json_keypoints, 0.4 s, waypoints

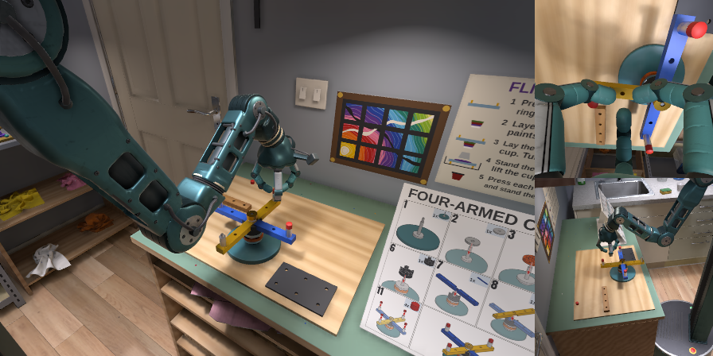R 494 120 145, 0 -1 -100, -100 6 0, 22, tips 0 -19 136, 17 10 137, -17 10 137. Base. Camera 115 -361 547, 51 70 -50, 80 -59 -1
{"arm": {"points": [494.0, 120.4, 264.6, 514.5, 118.3, 144.5, 472.8, 120.9, 144.6], "thumb": [0.0, -18.8, 136.0], "index": [17.1, 9.9, 137.0], "middle": [-16.5, 9.5, 136.5]}, "base": [0.0, 0.0, 0.000]}

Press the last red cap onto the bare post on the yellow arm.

{"arm": {"points": [553.2, 274.5, 274.7, 573.9, 279.7, 154.7, 533.4, 269.5, 154.6], "thumb": [0.0, -18.6, 136.0], "index": [16.5, 9.5, 137.0], "middle": [-16.9, 9.2, 136.4]}}
